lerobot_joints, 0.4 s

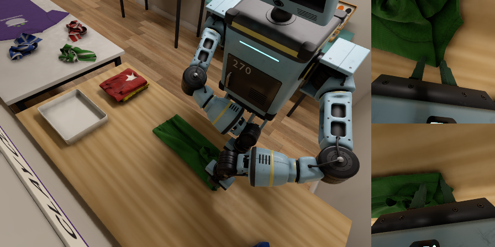R joints 85 -15 -107 79 -115 80 100, 333 147 33, 13 -6 -99, -1 100 -6, 34. L joints 89 33 -102 91 79 -68 -119, 464 156 33, -4 -7 -100, 0 100 -7, 34. Torso joints 482. Base. Camera 843 240 844, -51 -37 -78, -68 72 10
{"right_j1.pos": 84.9, "right_j2.pos": -15.1, "right_j3.pos": -106.8, "right_j4.pos": 78.6, "right_j5.pos": -115.3, "right_j6.pos": 80.3, "right_j7.pos": 99.7, "right_grip.pos": 31, "left_j1.pos": 88.9, "left_j2.pos": 33.2, "left_j3.pos": -101.5, "left_j4.pos": 91.2, "left_j5.pos": 78.9, "left_j6.pos": -67.6, "left_j7.pos": -119.4, "left_grip.pos": 31, "t1.pos": 482.4, "forward.pos": 0.0, "left.pos": 0.0, "turn_left.pos": 0.0}

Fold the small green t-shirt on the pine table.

{"right_j1.pos": 83.6, "right_j2.pos": -15.3, "right_j3.pos": -107.9, "right_j4.pos": 77.0, "right_j5.pos": -116.1, "right_j6.pos": 79.0, "right_j7.pos": 99.3, "right_grip.pos": 31, "left_j1.pos": 88.5, "left_j2.pos": 32.4, "left_j3.pos": -103.2, "left_j4.pos": 89.6, "left_j5.pos": 78.8, "left_j6.pos": -65.6, "left_j7.pos": -119.7, "left_grip.pos": 31, "t1.pos": 482.3, "forward.pos": 0.1, "left.pos": 0.1, "turn_left.pos": 0.0}
